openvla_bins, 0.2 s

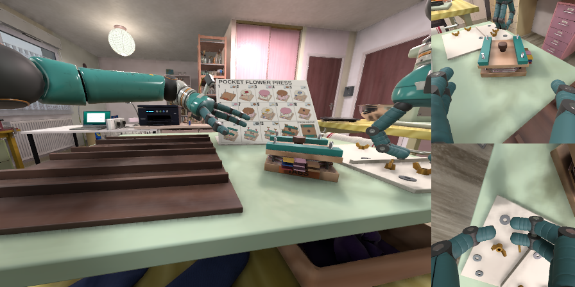R 332 28 237, -1 97 22, -56 -19 80, 18, tips 0 -18 130, 12 17 130, -12 17 130. L 53 -49 372, 82 50 -28, -46 27 -85, 126, tips 0 79 143, 12 -77 144, -12 -77 144. Base. Camera 925, 0 -97 -23

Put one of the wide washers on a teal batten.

129 134 131 128 128 128 36 128 128 128 128 128 128 128 128 128 128 128 128 128 128 128 254 128 128 128 128 128 128 128 128 128 128 128 128
